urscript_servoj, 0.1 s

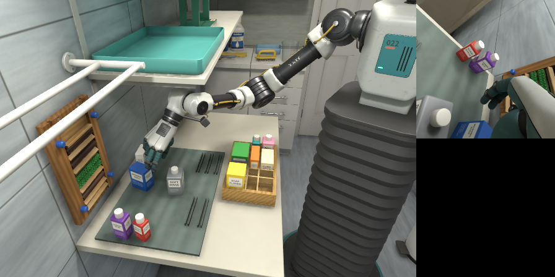R joints 21 39 81 36 -62 -28, 536 -514 139, 10 -30 -95, 96 28 2, 56, tips 15 11 124, 24 82 125, 6 82 125, -10 40 66, -21 39 60. Torso joints 437. Base. Camera 989 101 696, -64 -55 -54, -65 76 -2
servoj([0.3610, 0.6746, 1.4223, 0.6359, -1.0863, -0.4801])
rq_move(106)
set_thumb([0.015, 0.011, 0.124])
set_index([0.024, 0.082, 0.125])
set_middle([0.006, 0.082, 0.125])
set_ring([-0.010, 0.040, 0.066])
set_little([-0.021, 0.039, 0.060])
set_torso([0.437])
set_base([0.000, 0.000, 0.0000])

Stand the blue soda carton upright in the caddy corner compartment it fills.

servoj([0.3722, 0.6684, 1.4057, 0.6352, -1.0843, -0.4895])
rq_move(107)
set_little([-0.021, 0.040, 0.060])
